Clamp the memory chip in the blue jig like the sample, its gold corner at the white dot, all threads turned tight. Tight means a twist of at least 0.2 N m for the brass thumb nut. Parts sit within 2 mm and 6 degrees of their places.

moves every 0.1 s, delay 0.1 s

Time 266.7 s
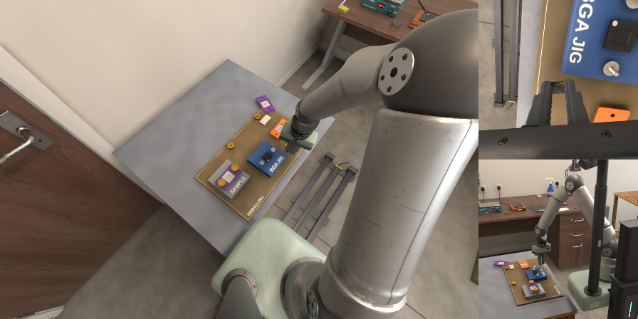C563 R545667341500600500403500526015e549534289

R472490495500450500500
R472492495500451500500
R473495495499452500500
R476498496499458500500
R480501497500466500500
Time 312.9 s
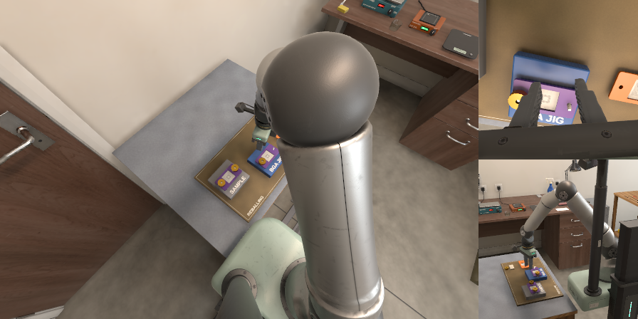C563 R521662350501600500520500598038e518537287

R499501527500451501500
R500502527500451500500
R499502527500451500500
R499503527500450500500
R500503527500451500500
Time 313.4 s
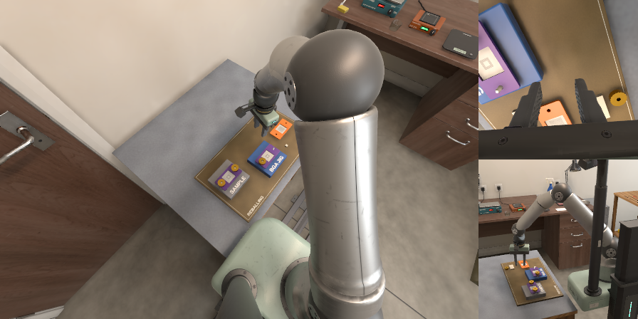C563 R520662363500600500440501580038e525542296

R499504526500451501500
R499505526500451501500
R499505527500451500500
R499506527501451500500
R499507526501452500500
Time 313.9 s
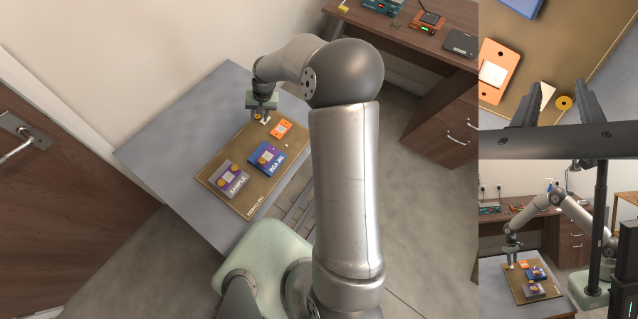C563 R520665379500600500401500489038e536553308

R500508523500457500500
R499509520500464500500
R500509514500475500500
R500508507500486500500
R500505503500493500500
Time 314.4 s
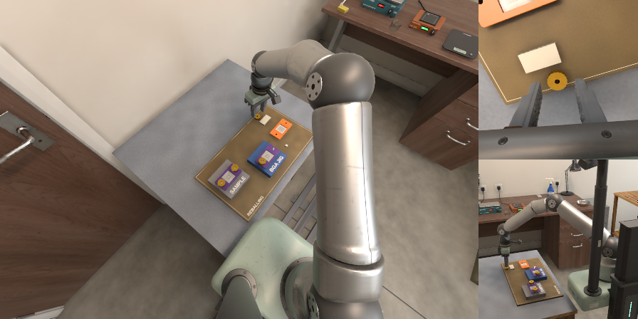C563 R520670388500600499423500437038e541563315

hold
hold
R499504499500493500500
R499509500500486500500
R500514500500488501500
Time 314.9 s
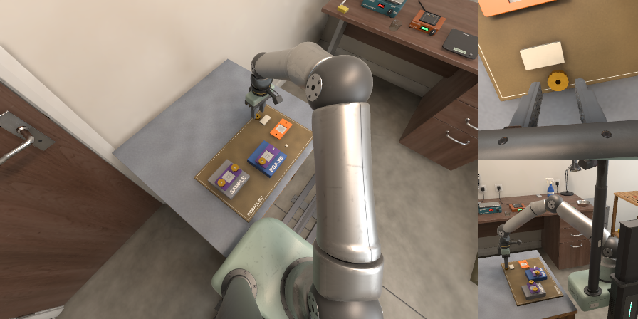C563 R520672389500600500432500427038e542565316

R501515500500493500500
R500512500500497500500
R499508500
hold
hold
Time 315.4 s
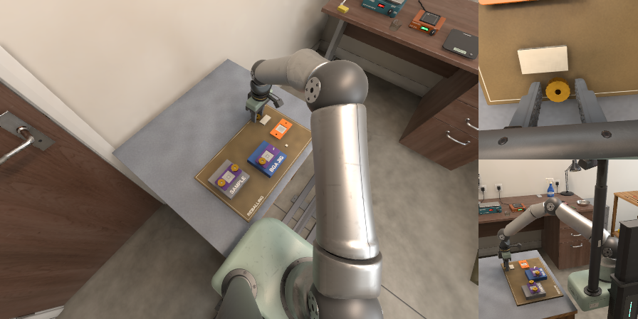C563 R520678389500600500437500423038e542568318

R500500500500500500462
hold
hold
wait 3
R500494499500498500500
R501488497500494500500
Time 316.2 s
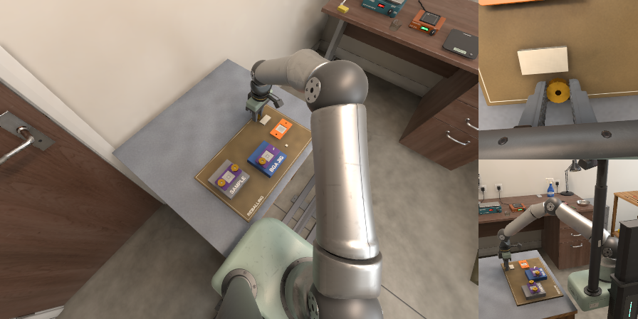C563 R520677389500600500437500423025e542568318

R504483489500481500500
R506482480500467500500
R508483474500458500500
R508486471500453500500
R508488471500451500500
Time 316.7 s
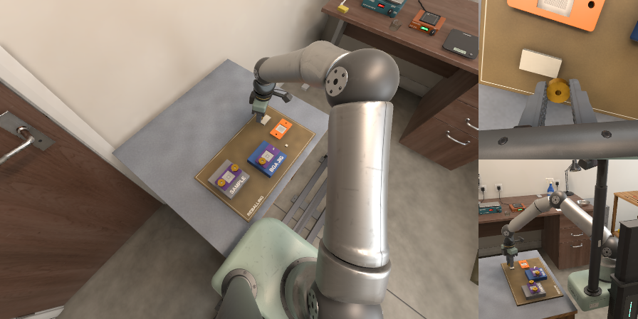C563 R523669379500600500486500401025e551556310

R509489471499451500500
R509491471499451500500
R509492471500451500500
R509493470500450500500
R509494471499450500500
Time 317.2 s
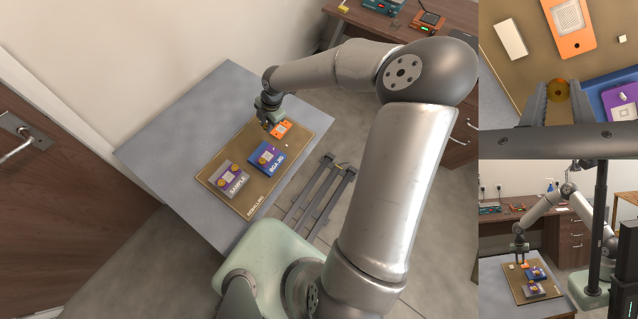C563 R527664365500600500565500424025e561548303

R508495471499451500500
R508497472500453500500
R507500475500458501500
R506503480499466500500
R504505487499477500500
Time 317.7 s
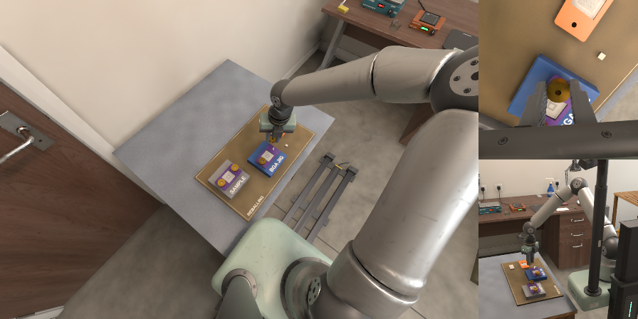C563 R531662348500600501600500509025e575544294

R502506492500488500500
R501504496500495500500
hold
hold
R500501501
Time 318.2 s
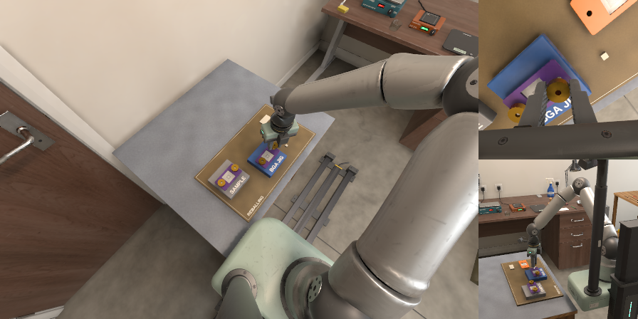C563 R532664345500600500596500526025e576545294

R500502501
R501503501
R501504501
R500506500
R500506500
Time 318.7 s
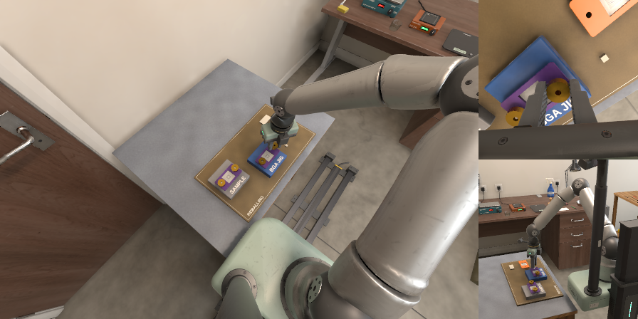C563 R533666345500600500596500526025e576545295

R500505500
R500504500
hold
R500500500
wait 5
R500500500500517500500
